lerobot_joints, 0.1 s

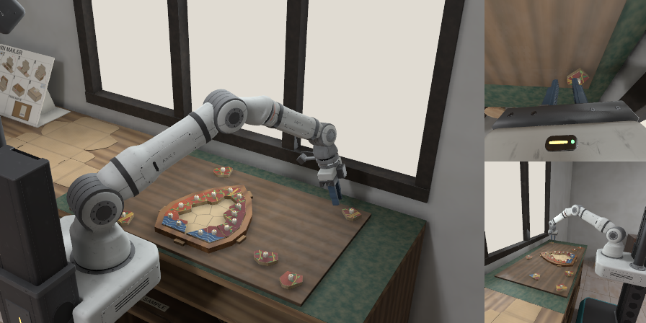R joints 26 62 59 -18 51 -116, 709 -370 827, 5 -28 -96, 98 17 0, 26. Torso joints 476. Base. Camera -787 -958 1849, 74 46 -49, 53 -85 0
{"j1.pos": 25.7, "j2.pos": 62.3, "j3.pos": 58.6, "j4.pos": -17.6, "j5.pos": 50.7, "j6.pos": -115.6, "grip.pos": 24, "t1.pos": 476.4, "forward.pos": 0.0, "left.pos": 0.0, "turn_left.pos": 0.0}

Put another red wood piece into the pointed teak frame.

{"j1.pos": 26.0, "j2.pos": 71.9, "j3.pos": 41.6, "j4.pos": -18.2, "j5.pos": 57.1, "j6.pos": -115.4, "grip.pos": 24, "t1.pos": 476.4, "forward.pos": 0.2, "left.pos": 0.0, "turn_left.pos": 0.0}
